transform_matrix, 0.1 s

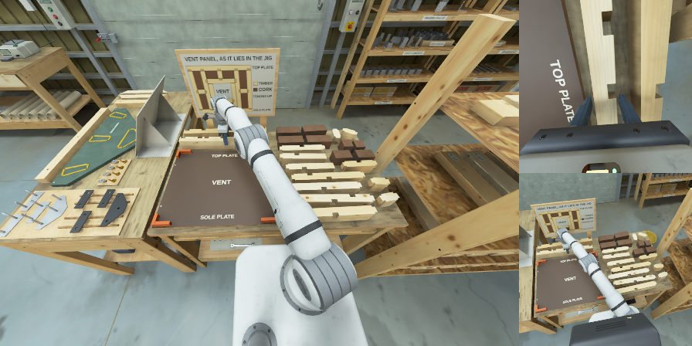R 762 306 58, 2 0 -100, 100 -3 2, 48. Base. Head -2 52. Camera -1 147 718, 62 -2 -79, -4 -100 0
matrix: 0.033 0.999 0.019 0.762 0.999 -0.033 0.003 0.306 0.004 0.019 -1.000 0.058; gripper: 0.048
base: 0.000 0.000 0.000
head: -0.037 0.907

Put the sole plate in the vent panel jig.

matrix: 0.034 0.999 0.021 0.762 0.999 -0.034 0.004 0.306 0.004 0.021 -1.000 0.048
head: -0.036 0.905
